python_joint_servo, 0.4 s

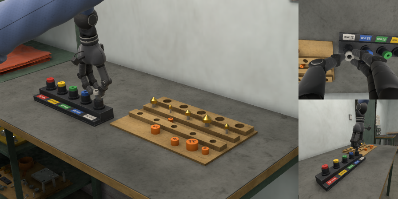R joints 120 31 -115 127 -64 8 87, 623 -73 113, 12 7 -99, -13 99 6, 16, tips 0 -20 175, 15 19 177, -15 17 177. Torso joints 624. Camera -223 -1445 751, 57 72 -39, 78 -63 -4
arm.servo_j([2.093, 0.539, -2.009, 2.221, -1.118, 0.135, 1.524])
arm.gripper.move(0.016)
arm.move_thumb(0.000, -0.020, 0.175)
arm.move_index(0.015, 0.019, 0.177)
arm.move_middle(-0.015, 0.017, 0.177)
torso.move(0.624)

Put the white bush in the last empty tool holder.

arm.servo_j([2.082, 0.532, -2.011, 2.204, -1.122, 0.157, 1.516])
arm.gripper.move(0.001)
arm.move_thumb(0.000, 0.006, 0.164)
arm.move_index(0.015, -0.001, 0.169)
arm.move_middle(-0.015, -0.003, 0.168)
